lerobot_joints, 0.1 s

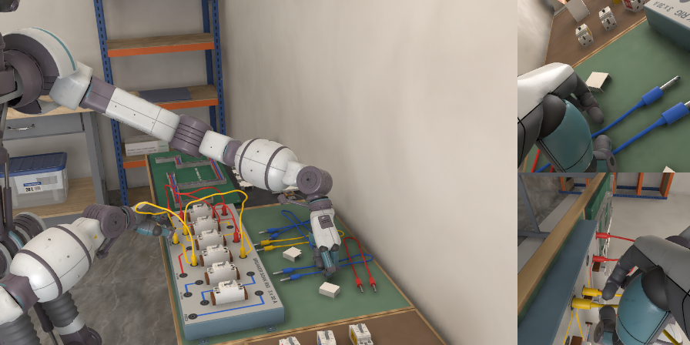R joints 27 37 -66 129 27 -30 -58, 401 143 92, 74 45 -50, -45 88 11, 2, tips 22 41 131, 27 72 134, 8 56 78. L joints 61 26 -56 56 83 -55 -48, 833 137 0, 2 -3 -100, -50 86 -4, 9, tips 24 -38 133, 26 -79 136, 8 -55 93. Torso joints 568. Base. Camera 1005 -1167 843, -24 89 -38, 97 24 -4
{"right_j1.pos": 27.1, "right_j2.pos": 36.7, "right_j3.pos": -65.6, "right_j4.pos": 128.7, "right_j5.pos": 27.0, "right_j6.pos": -30.1, "right_j7.pos": -58.4, "right_grip.pos": 2, "right_thumb_x.pos": 21.9, "right_thumb_y.pos": 41.0, "right_thumb_z.pos": 131.0, "right_index_x.pos": 27.5, "right_index_y.pos": 71.9, "right_index_z.pos": 133.7, "right_middle_x.pos": 8.5, "right_middle_y.pos": 55.8, "right_middle_z.pos": 78.2, "left_j1.pos": 60.6, "left_j2.pos": 25.8, "left_j3.pos": -56.1, "left_j4.pos": 55.9, "left_j5.pos": 83.0, "left_j6.pos": -54.8, "left_j7.pos": -48.0, "left_grip.pos": 7, "left_thumb_x.pos": 23.8, "left_thumb_y.pos": -37.8, "left_thumb_z.pos": 133.2, "left_index_x.pos": 26.0, "left_index_y.pos": -79.2, "left_index_z.pos": 135.5, "left_middle_x.pos": 8.3, "left_middle_y.pos": -54.6, "left_middle_z.pos": 93.2, "t1.pos": 568.1, "forward.pos": 0.0, "left.pos": 0.0, "turn_left.pos": 0.0}

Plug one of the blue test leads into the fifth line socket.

{"right_j1.pos": 31.3, "right_j2.pos": 36.5, "right_j3.pos": -63.8, "right_j4.pos": 134.7, "right_j5.pos": 32.8, "right_j6.pos": -41.5, "right_j7.pos": -53.5, "right_grip.pos": 9, "right_thumb_x.pos": 23.9, "right_thumb_y.pos": 36.0, "right_thumb_z.pos": 132.0, "right_index_x.pos": 26.7, "right_index_y.pos": 79.4, "right_index_z.pos": 133.9, "right_middle_x.pos": 8.5, "right_middle_y.pos": 53.8, "right_middle_z.pos": 86.2, "left_j1.pos": 60.5, "left_j2.pos": 25.6, "left_j3.pos": -56.1, "left_j4.pos": 55.6, "left_j5.pos": 83.1, "left_j6.pos": -54.8, "left_j7.pos": -48.2, "left_grip.pos": 7, "left_thumb_x.pos": 23.9, "left_thumb_y.pos": -37.4, "left_thumb_z.pos": 133.3, "left_index_x.pos": 26.4, "left_index_y.pos": -79.1, "left_index_z.pos": 135.8, "left_middle_x.pos": 8.3, "left_middle_y.pos": -54.7, "left_middle_z.pos": 93.4, "t1.pos": 568.2, "forward.pos": 0.2, "left.pos": 0.0, "turn_left.pos": 0.0}
